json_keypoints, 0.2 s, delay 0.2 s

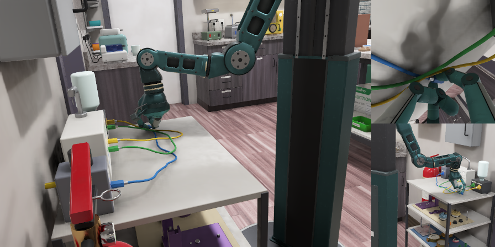R 351 -341 13, -14 -48 -86, -24 -83 50, 21, tips 0 29 105, 13 7 148, -12 7 148. Base. Camera 897 447 350, -63 -70 -33, -73 68 -7
{"arm": {"points": [368.0, -283.0, 116.2, 355.9, -323.9, 2.2, 346.0, -358.0, 22.9], "thumb": [0.0, 28.6, 104.7], "index": [12.6, 7.3, 148.3], "middle": [-11.7, 6.8, 148.2]}, "base": [0.0, 0.0, 0.000]}

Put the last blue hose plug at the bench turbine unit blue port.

{"arm": {"points": [312.3, -233.7, 121.8, 303.5, -292.1, 16.5, 300.1, -313.2, 31.8], "thumb": [0.0, 28.6, 104.6], "index": [-1.7, -1.3, 138.9], "middle": [2.5, -1.8, 138.6]}, "base": [0.1, 0.0, 0.000]}
